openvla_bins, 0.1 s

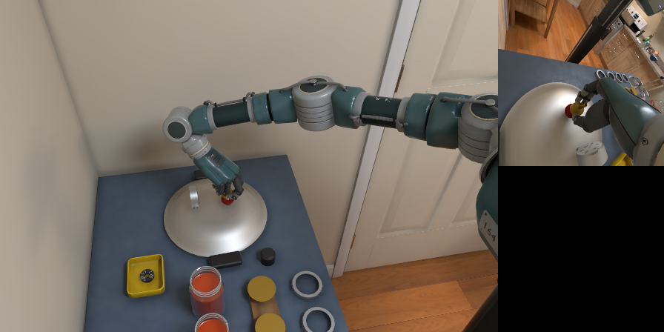R -58 65 1141, 2 72 70, 88 31 -35, 22, tips 15 28 124, 24 65 125, 7 63 124, -10 43 56, -22 42 51. Base. Camera 944, 0 -71 -70

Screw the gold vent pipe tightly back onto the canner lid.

128 129 129 129 128 128 18 128 128 128 128 128 128 128 128 128 128 128 128 128 128 128 128 128 128
